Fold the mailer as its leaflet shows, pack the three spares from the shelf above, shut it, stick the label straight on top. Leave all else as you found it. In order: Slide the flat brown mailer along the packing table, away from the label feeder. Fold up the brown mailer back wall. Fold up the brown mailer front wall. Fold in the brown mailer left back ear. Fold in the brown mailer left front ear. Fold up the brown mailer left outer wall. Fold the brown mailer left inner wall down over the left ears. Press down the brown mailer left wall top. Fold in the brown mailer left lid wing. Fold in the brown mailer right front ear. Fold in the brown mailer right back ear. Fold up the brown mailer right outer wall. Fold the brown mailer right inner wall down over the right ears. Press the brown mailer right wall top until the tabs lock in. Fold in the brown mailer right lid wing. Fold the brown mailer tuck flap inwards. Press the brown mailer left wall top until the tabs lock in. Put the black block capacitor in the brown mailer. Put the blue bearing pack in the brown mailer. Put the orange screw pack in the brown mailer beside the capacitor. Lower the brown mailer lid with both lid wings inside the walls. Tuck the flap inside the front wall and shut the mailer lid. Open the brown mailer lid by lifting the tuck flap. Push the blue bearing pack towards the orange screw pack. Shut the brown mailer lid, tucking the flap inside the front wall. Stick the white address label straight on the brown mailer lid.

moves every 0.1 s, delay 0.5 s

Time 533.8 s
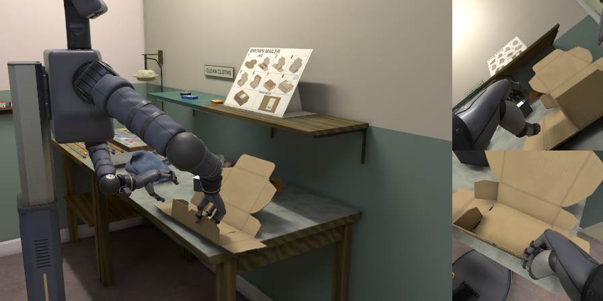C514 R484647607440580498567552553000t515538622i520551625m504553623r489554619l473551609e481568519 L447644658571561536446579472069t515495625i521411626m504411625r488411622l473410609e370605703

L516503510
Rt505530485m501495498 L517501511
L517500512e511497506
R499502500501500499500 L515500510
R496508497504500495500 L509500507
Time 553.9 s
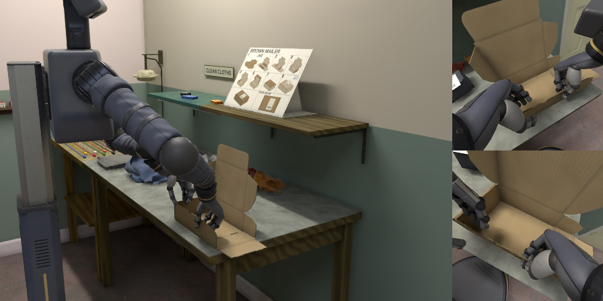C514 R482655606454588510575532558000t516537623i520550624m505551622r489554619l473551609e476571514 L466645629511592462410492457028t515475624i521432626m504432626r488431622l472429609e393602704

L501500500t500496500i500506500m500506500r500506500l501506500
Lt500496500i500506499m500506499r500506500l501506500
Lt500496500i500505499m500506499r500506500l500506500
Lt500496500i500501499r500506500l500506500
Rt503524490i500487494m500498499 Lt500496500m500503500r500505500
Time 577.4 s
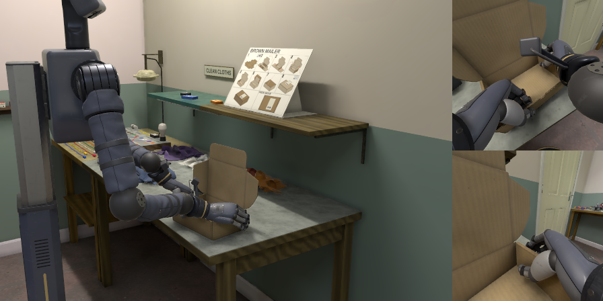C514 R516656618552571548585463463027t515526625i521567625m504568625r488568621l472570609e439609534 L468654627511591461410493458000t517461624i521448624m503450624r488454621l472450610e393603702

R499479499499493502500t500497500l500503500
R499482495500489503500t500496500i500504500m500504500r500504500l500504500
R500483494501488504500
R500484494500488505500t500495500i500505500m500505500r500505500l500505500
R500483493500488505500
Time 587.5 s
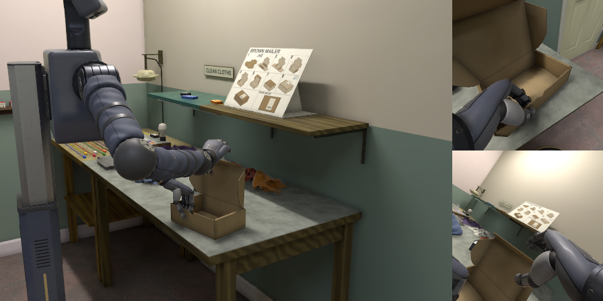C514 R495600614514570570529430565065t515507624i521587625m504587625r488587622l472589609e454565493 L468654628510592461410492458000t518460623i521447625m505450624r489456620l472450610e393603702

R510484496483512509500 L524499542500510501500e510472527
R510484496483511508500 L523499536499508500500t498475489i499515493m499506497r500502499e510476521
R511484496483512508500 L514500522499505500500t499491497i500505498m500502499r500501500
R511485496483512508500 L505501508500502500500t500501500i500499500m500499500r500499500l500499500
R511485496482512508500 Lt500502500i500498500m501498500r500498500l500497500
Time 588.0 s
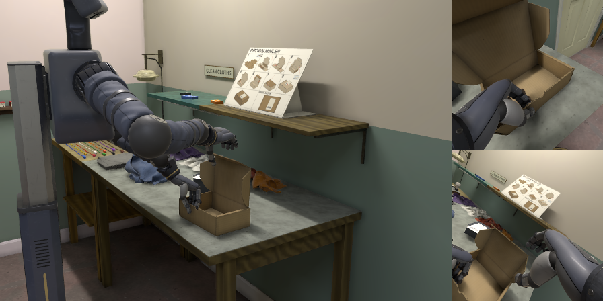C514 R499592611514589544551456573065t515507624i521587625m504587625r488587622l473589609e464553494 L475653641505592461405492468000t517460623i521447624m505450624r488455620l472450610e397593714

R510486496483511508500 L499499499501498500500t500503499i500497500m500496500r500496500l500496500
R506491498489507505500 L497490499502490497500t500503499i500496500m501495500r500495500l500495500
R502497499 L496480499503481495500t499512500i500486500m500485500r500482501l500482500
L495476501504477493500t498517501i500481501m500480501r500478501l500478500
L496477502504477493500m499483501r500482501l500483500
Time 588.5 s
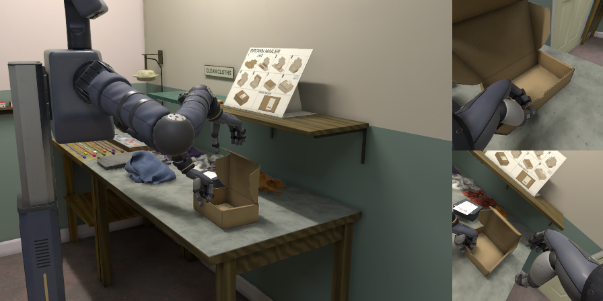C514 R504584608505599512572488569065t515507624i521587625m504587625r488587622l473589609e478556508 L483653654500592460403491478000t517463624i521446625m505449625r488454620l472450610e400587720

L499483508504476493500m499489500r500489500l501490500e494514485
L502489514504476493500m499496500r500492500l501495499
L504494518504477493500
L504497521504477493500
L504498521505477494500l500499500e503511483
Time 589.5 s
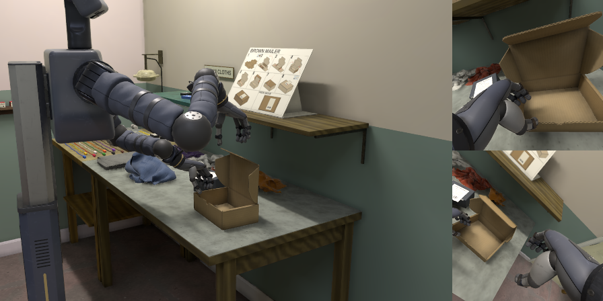C514 R506581606499600499577501563065t515507624i521587625m504587625r488587622l473589609e483556514 L484640664540591486441514420041t515482624i521425626m504425625r488424621l473423609e392601706

L503500511503486496500
hold
L500500500
hold
hold
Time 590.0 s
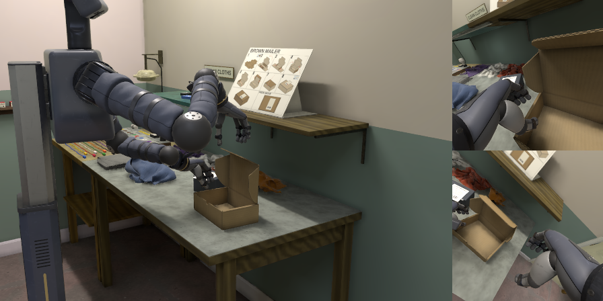C514 R506581606499600499577501563065t515507624i521587625m504587625r488587622l473589609e483556514 L488639677552584516487526404041t515482624i521425626m504425625r488424621l473422609e397605696

hold
hold
hold
L499499500
hold
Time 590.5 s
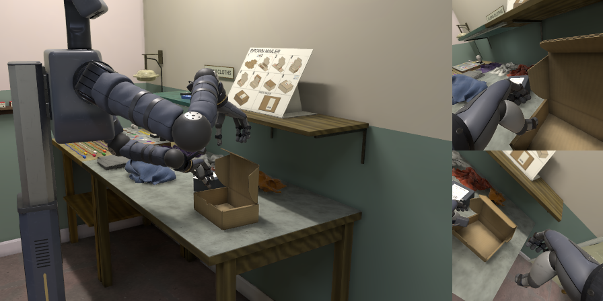C514 R506581606499600499577501563065t515507624i521587625m504587625r488587622l473589609e483556514 L488639678552583519492527404041t515482624i521425626m504425625r488424621l473422609e398605694

hold
hold
L508511504502498500500t500497500i500502500m500501500r500502500l500502500
L515521509503496500500t500490498i500505499m500502499r500504500l500504500
L517523510504495499500t500496500i500503500m500501500
L516522508505494498500t501487497i500507498m500504499r499505500l500505500
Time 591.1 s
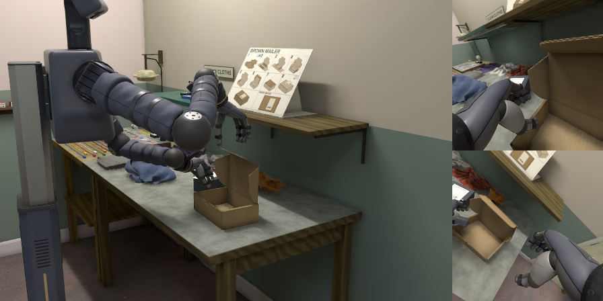C514 R506581606499600499577501563065t515507624i521587625m504587625r488587622l473589609e483556514 L488638678552583519491527404041t515482624i521425626m504425625r488424621l473422609e397605694

L516522506506493498500t500501501i500502500m500502500r499502500l500503500
L514521505507493498500t500503500i500499500r500502500
L510516504506496498500t500492499i500505500m500502500e516496486
L505510504504500498500t500502501i500500501m500502501e509497495
L503507505503501499500t500493499i500503500m500501500
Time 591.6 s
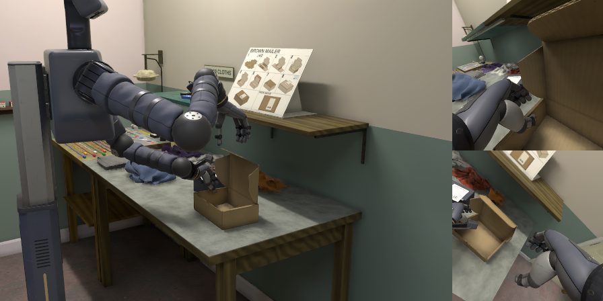C514 R507581606499600499578501563065t515507624i521587625m504587625r488587622l473589609e483556514 L495648682551581528499533406031t515474624i521429625m504427625r488428621l473426609e403606688

L502507504503501499500t499506501i500498500m500501500
L502507503503501497500i500499500m500501500
L501507502502502496500
L499509502501503494500
L498512503501503493500
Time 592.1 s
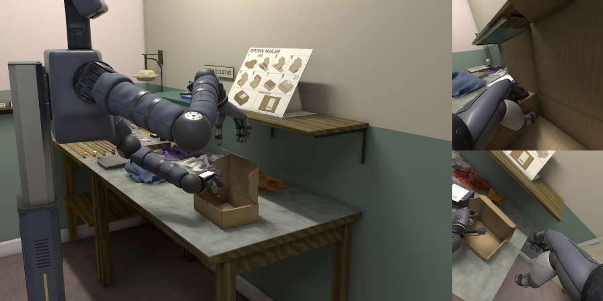C514 R507581606499600499577501563065t515507624i521587625m504587625r488587622l473589609e483556514 L500656685552576539505542409025t515471624i521432625m504430625r488430621l473428609e410605681

L497516504501503492500
L496518505502503490500
L495519505
hold
hold
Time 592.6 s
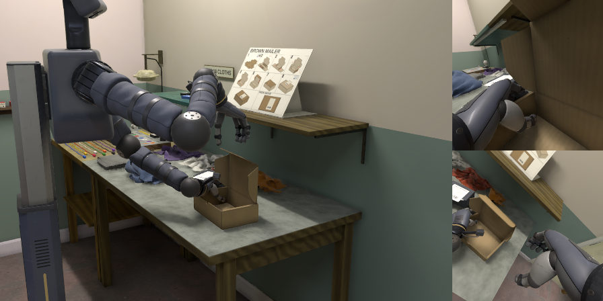C514 R506581606500600499578501563065t515507624i521587625m504587625r488587622l473589609e483556514 L501656685557573538504544410029t515475624i521431625m504431625r488430621l472429609e409605681

L496518505
Li500502500
hold
L497517505
L498511504506497497500i500503499
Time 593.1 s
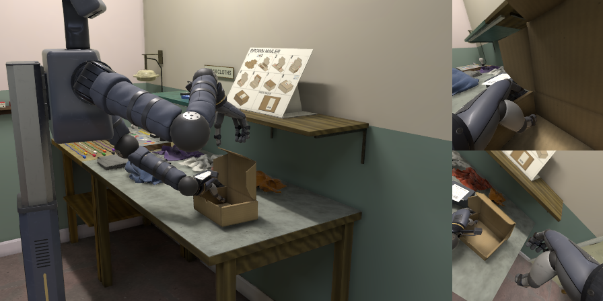C514 R506581606500600499578501563065t515507624i521587625m504587625r488587622l473589609e483556514 L501656685559574534502540409030t515475624i521430626m504431625r488430621l472429609e408605683

L498503503505494503500t500503500i500500499m500497500r500497500l501497500
L497492500501494501500i500498499
L494483496496497499500t500504500i500495500m500496500r500496500l500496500
L489479495493503499500t500503500i500496500m500497500r500497500l500497500
L488479495493509500500t501504500i500495501m500496500r500496500l500496500e480499528
L487480496493513501500
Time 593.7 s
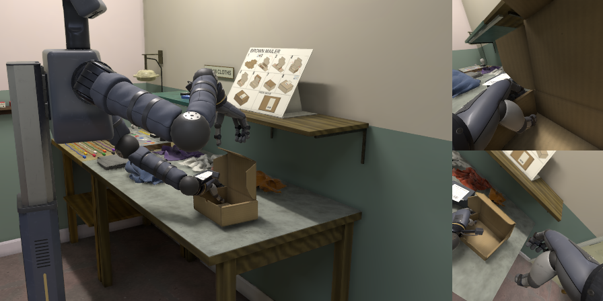C514 R506581606499600499577501563065t515507624i521587625m504587625r488587622l473589609e483556514 L500657686552577536502542409029t515476624i521432625m504431625r488430621l472428609e409605681

L486478495494515503500t500504500i500496500m500496500r500497500l500496500
L477475488498517506500t500511500i500490500m500490500r500490500l500490500
L468471482501520509500e477492531
L463469480503522511500m500493500e480488532
L466467485504522511500e484485531
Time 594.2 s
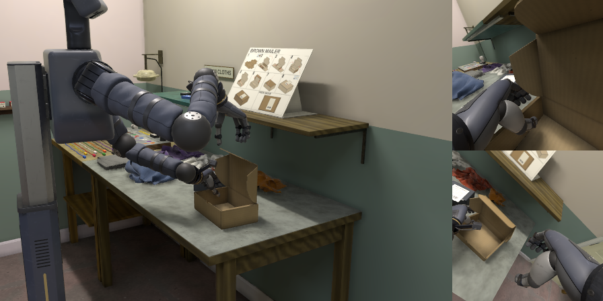C514 R506581606499600499577501563065t515507624i521587625m504587625r488587622l473589609e483556514 L494646682552583520490529405042t515481624i521425626m504424625r488424621l472422609e402605692

L475464497503522512500i500499500e488478534
L483459510503522512500e492470539
L489454520503522512500e493463542
L491453523503522511500e493458541
L492452524503522511500e492454538
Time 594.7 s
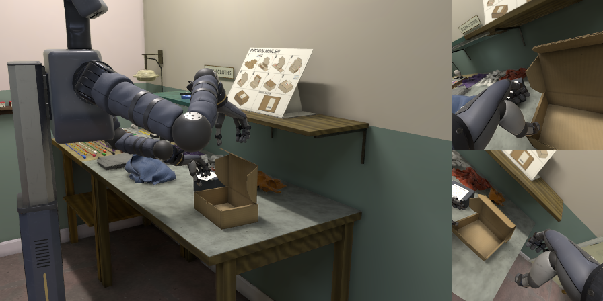C514 R506581606499600499577501563065t515507624i521587625m504587625r488587622l473589609e483556514 L478631674543590506455528415061t515492624i521415626m504415625r488414621l472412609e390600708

L492452524504521512500e491452535
L492452524503521512500
L492453524503522512500
L491453523503522511500
L492456521502520510500
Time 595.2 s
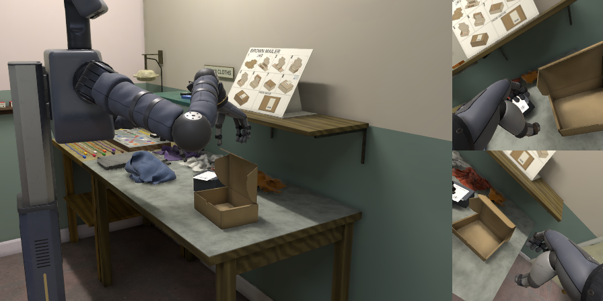C514 R506581606499600499577501563065t515507624i521587625m504587625r488587622l473589609e483556514 L471608683523597498420518443062t515492624i521415626m504415625r488414621l472412609e386580730

L494472513501513507500
hold
hold
hold
hold
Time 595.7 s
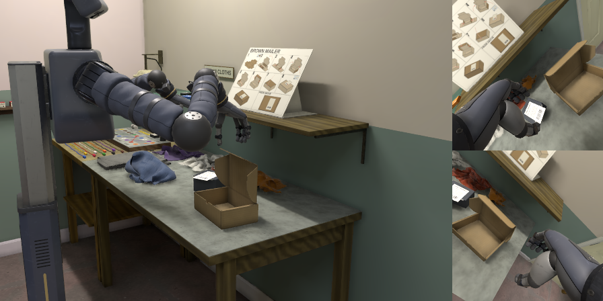C514 R506581606499600499577501563065t515507624i521587625m504587625r488587622l473589609e483556514 L465580697501600500402501482062t515492624i521415626m504415625r488414621l472412609e380556742

L500500500
R500498500 L500498500
R500493500e500491499 L500493500e500492500
R500485500e500483499 L500486500e500484500
R500478500e500479500 L500479500e500479500
R499474500e501477501 L499474500e502477500
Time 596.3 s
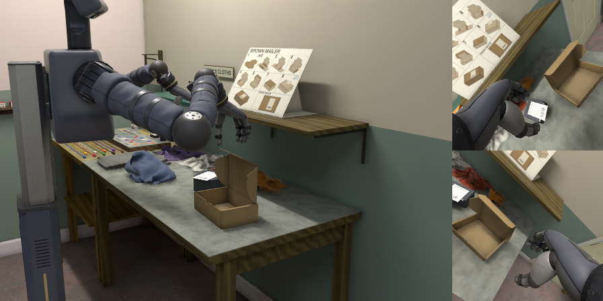C514 R506581606499600499577501563065t515507624i521587625m504587625r488587622l473589609e483556514 L465580697500600500401500484062t515492624i521415626m504415625r488414621l472412609e380555742

R499474500e501477501 L499473500e502477500
R500478500e500479500 L500477500e501478500
R500479500e500479500 L500479499e501478500
R500480500e500480499 L500481500e500480500
R500481499e500481499 L500481500e500481500
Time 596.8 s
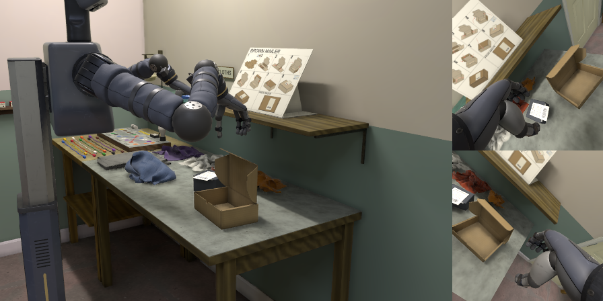C514 R506572606499600499577501563065t515507624i521587625m504587625r488587622l473589609e483547514 L465571697500600500401500484062t515492624i521415626m504415625r488414621l472412609e380546742

R500483500e499482499 L500483500e500482500
R500482500e499481500 L500482500e500481500
R500483500e499481499 L500483500e499481500
R500489500e498485499 L500489500e498485500
hold
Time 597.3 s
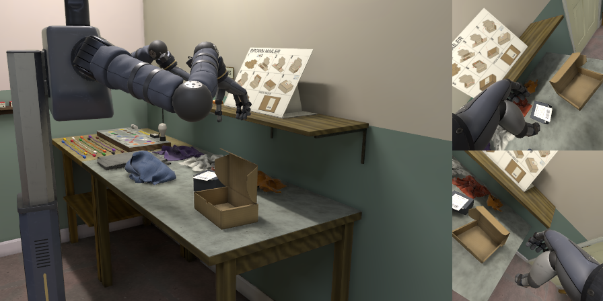C514 R506560606499600499577501563065t515507624i521587625m504587625r488587622l473589609e484536514 L465559697500600500401500484062t515492624i521415626m504415625r488414621l472412609e381535742

hold
hold
hold
hold
B500500501
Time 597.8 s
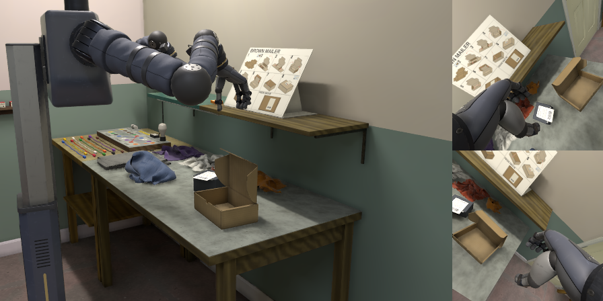C514 R506554606499600499577501563065t515507624i521587625m504587625r488587622l473589609e483528514 L465553697500600500401500484062t515492624i521415626m504415625r488414621l472412609e380527742

B500500505
B500500512
B500500521
L499500501 B500500528
R499499502 B500500535
B500500541
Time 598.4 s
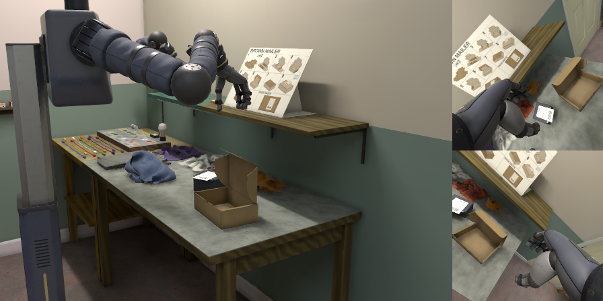C514 R506554606499600499577501563065t515507624i521587625m504587625r488587622l473589609e483528514 L465553697500600500401500484062t515492624i521415626m504415625r488414621l472412609e380527742

B500500547
B500500553
L499500500 B500500559
B500500564
R499500501 L499499501 B500500568
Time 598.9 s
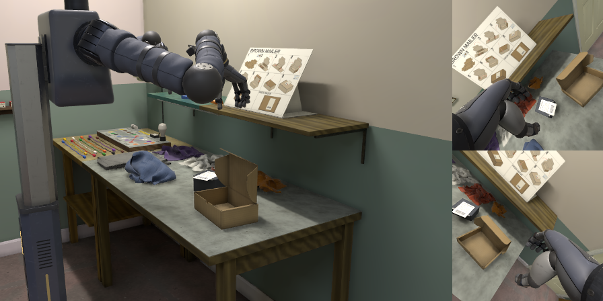C514 R506554619499600499571501571065t515507624i521587625m504587625r488587622l473589609e493528526 L455553705500600500403500474062t515492624i521415626m504415625r488414621l472412609e364527741

L499499501 B500500573
B500500576
B500500579
B500500581
L499500499 B500500583
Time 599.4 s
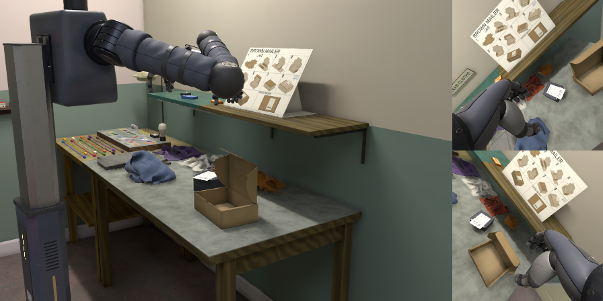C514 R499554646500600499554501584065t515507624i521587625m504587625r488587622l473589609e507528554 L432553719500600500411500454062t515492624i521415626m504415625r488414621l472412609e333527734

B500500584
B500500585
B500500584
B500500583
B501500581
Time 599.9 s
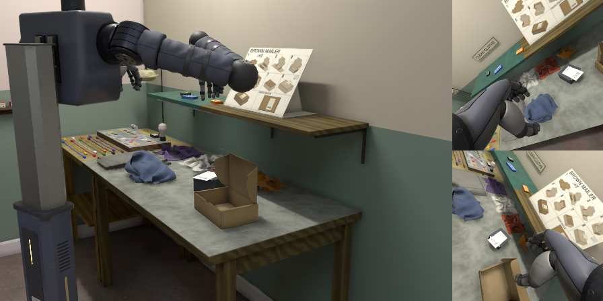C514 R482554679500600499527501596065t515507624i521587625m504587625r488587622l473589609e516528594 L396552730500600500429500430062t515492624i521415626m504415625r488414621l472412609e296527714

B501500579
B500500576
B499500573
B500500569
B500500564
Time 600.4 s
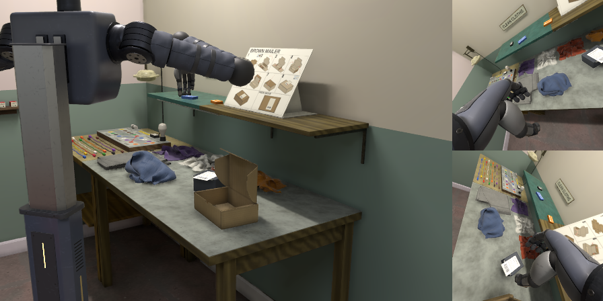C514 R450554710501600499493501600065t515507624i521587625m504587625r488587622l473589609e513528638 L352552727500600500457500410062t515492624i521415626m504415625r488414621l472412609e266527683

B500500559
L501500501 B500500553
R501500500 B500500547
B500500540
B500500534
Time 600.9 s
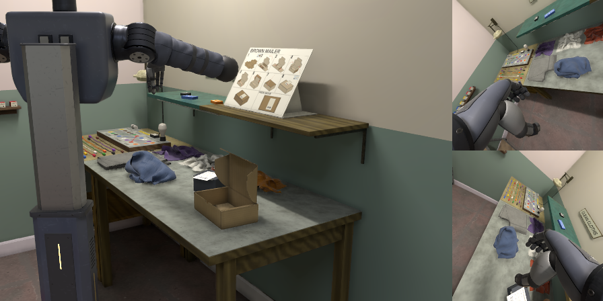C514 R419554725501600499466501594065t515507624i521587625m504587625r488587622l473589609e499528672 L320552715500600500482500402062t515492624i521415626m504415625r488414621l472412609e249527650

L501499500 B500500527
R501500500 B500500520
R502500500 B500500513
L502500501
B504500501
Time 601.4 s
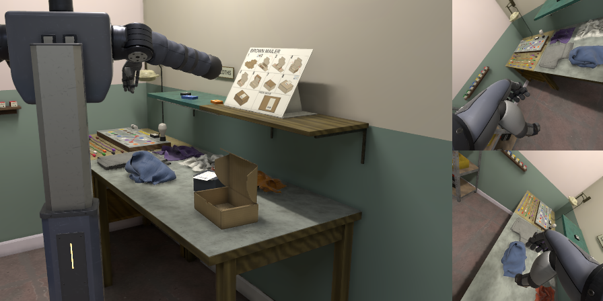C514 R400554729501600499452501588065t515507624i521587625m504587625r488587622l473589609e486528691 L303553705500600500498500400062t515492624i521415626m504415625r488414621l472412609e243527627

B511500499
B520500499
B528500500
B536500500
B544500500
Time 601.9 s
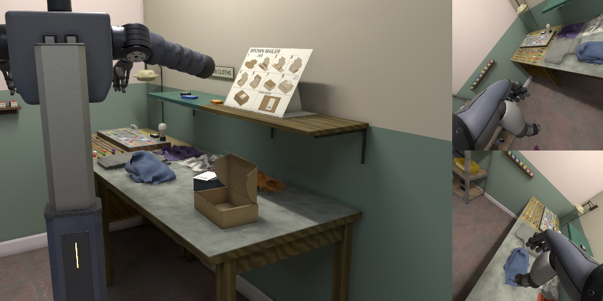C514 R393554730501600499447501585065t515507624i521587625m504587625r488587622l473589609e482528696 L298552701500600500504500400062t515492624i521415626m504415625r488414621l472412609e242527623

B550500500
B556500501
B560500501
B564500500
B567500500
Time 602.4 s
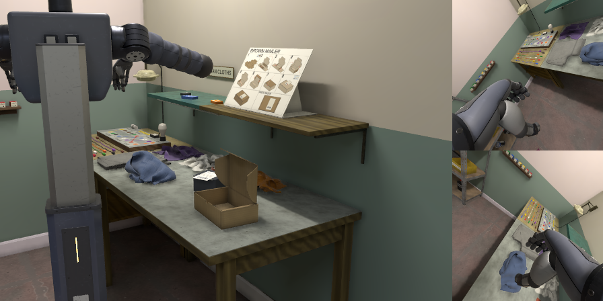C514 R389553746501600499447501585065t515507624i521587625m504587625r488587622l473589609e478528711 L293552717500600500503500400062t515492624i521415626m504415625r488414621l472412609e238527639

B570500500
B571500500
B570500500
B569500500
B566500500
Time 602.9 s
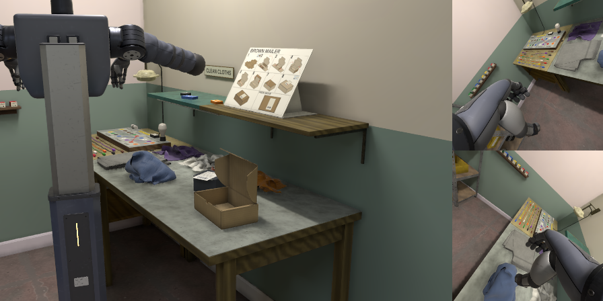C514 R380553774501600499447501585065t515507624i521587625m504587625r488587622l473589609e468528743 L285552745500600500504500400062t515492624i521415626m504415625r488414621l472412609e228527670

B563500500
B559500500
B553500500
B547500500
B540500500
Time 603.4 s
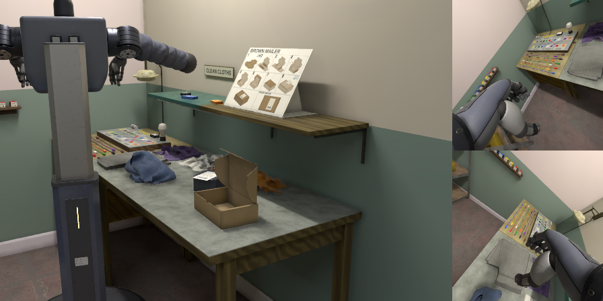C514 R368554815501600499447501585065t515507624i521587625m504587625r488587622l473589609e457528780 L273553785500600500504500400062t515492624i521415626m504415625r488414621l472412609e218527706

B533500500
B525500500
B517500500
hold
B501500497
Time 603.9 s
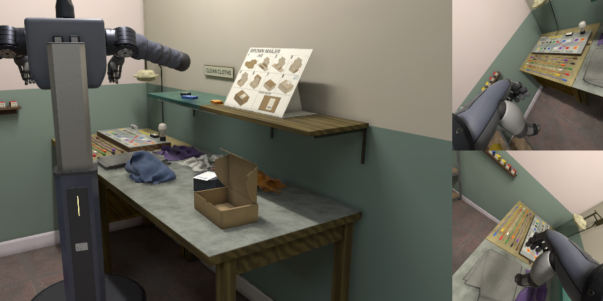C514 R360554842501600499447502585065t515507624i521587625m504587625r488587622l473589609e449528806 L265553812500600500504500400062t515492624i521415626m504415625r488414621l472412609e210527733

B500500491
B500500481
B500500472
R502501503 B500500463
B500500456
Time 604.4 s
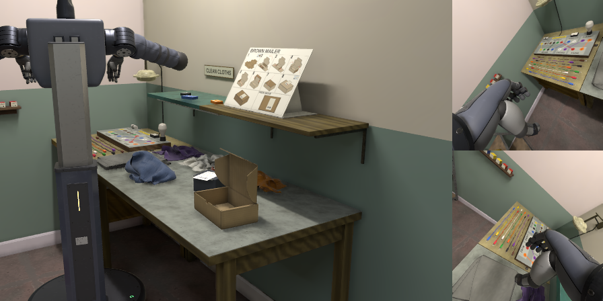C514 R358554849501600499447502585065t515507624i521587625m504587625r488587622l473589609e447528813 L263553820500600500503500400062t515492624i521415626m504415625r488414621l472412609e207527741

L502500500 B500500448
B500500442
B500500436
B500500431
R501500500 L500500501500501500500 B500500426
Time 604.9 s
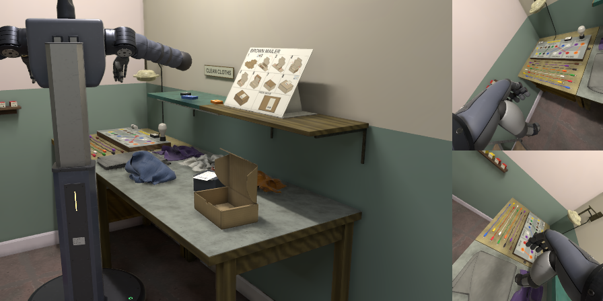C514 R372554847501600499457501590065t515507624i521587625m504587625r488587622l473589609e457528801 L274553828500600500492500400062t515492624i521415626m504415625r488414621l472412609e210527756

R501500499500501500500 B500500423
L501499499 B500500420
B500500418
B500500418
B500500418
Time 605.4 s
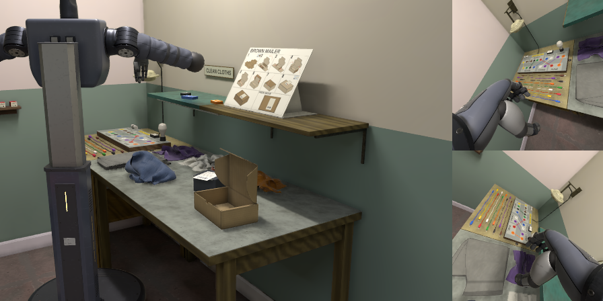C514 R399553837501600499478501597065t515507624i521587625m504587625r488587622l473589609e473528771 L299553840500600500471500404062t515492624i521415626m504415625r488414621l472412609e223527788

B500500419
B500500421
B500500425
B500500429
B500500434
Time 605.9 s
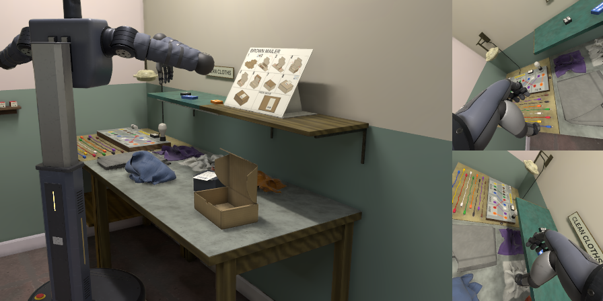C514 R431553815500600499509501600065t515507624i521587625m504587625r488587622l473589609e482528730 L337552848500600500443500418062t515492624i521415626m504415625r488414621l472412609e248527822

B500500440
R499500501 B500500446
B500500453
L499500501 B500500461
B500500470
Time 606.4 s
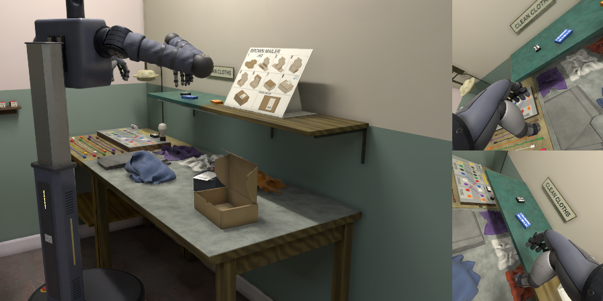C514 R454554787500600499537501593065t515507624i521587625m504587625r488587622l473589609e478528691 L373552845500600500422500438062t515492624i521415626m504415625r488414621l472412609e280527844

B500500478
R499500501500499500500 L498500500 B500500486
R499500502 L498500501500499500500
hold
hold
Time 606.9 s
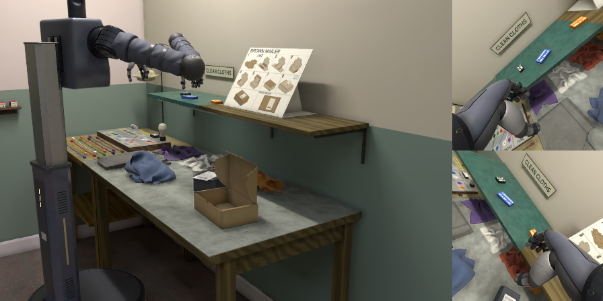C514 R463554766500600499553501585065t515507624i521587625m504587625r488587622l473589609e471528670 L395552838500600500412500453062t515492624i521415626m504415625r488414621l472412609e301527853

hold
hold
R500500503 L503500502m500499500l500499500
R498503524500501500500 L518504517500499500500t500506500i500494500m500494500r500494500l501496499
R496506546500502500500 L534508533500497500500
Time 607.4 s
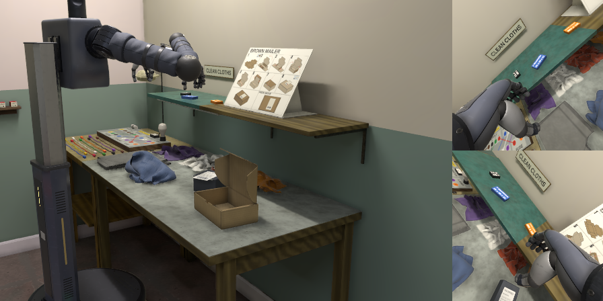C514 R465554762500600499555501583065t515507624i521587625m504587625r488587622l473589609e470528667 L398552837500600500411500455062t515492624i521415626m504415625r488414621l472412609e304527854

R495507559 L542510542500497500500t500505500
R496507561500502500500 L543510544500497500500l500498499
R495507558 L542510542500497500500
R493506554501502499500 L541508539501497499500
R494505554501502499500 L541507538501496499500
